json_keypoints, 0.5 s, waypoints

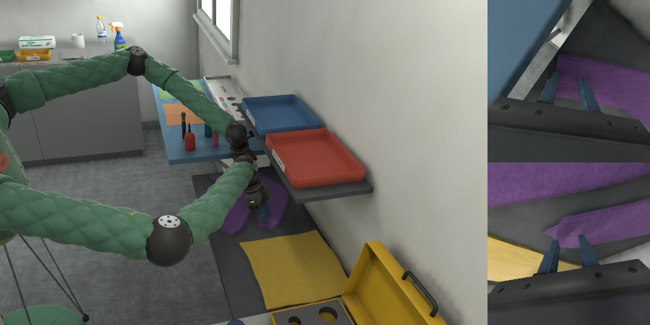R 956 -105 828, 37 -23 -90, 52 86 0, 34. L 979 210 828, 34 15 -93, 41 -91 0, 34. Base. Camera 542 -1168 1767, 24 81 -53, 96 -27 4
{"right": {"points": [911.4, -77.7, 936.3, 941.7, -127.6, 828.1, 969.4, -81.7, 828.0]}, "left": {"points": [938.1, 191.4, 939.5, 989.6, 185.3, 828.0, 967.5, 234.4, 828.1]}, "base": [0.0, 0.0, 0.000]}

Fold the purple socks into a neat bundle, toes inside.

{"right": {"points": [912.6, -77.0, 923.4, 942.9, -127.1, 815.3, 970.5, -81.2, 815.0]}, "left": {"points": [939.1, 191.1, 927.0, 990.3, 184.6, 815.3, 968.3, 233.6, 815.3]}, "base": [-0.7, -0.1, 0.000]}
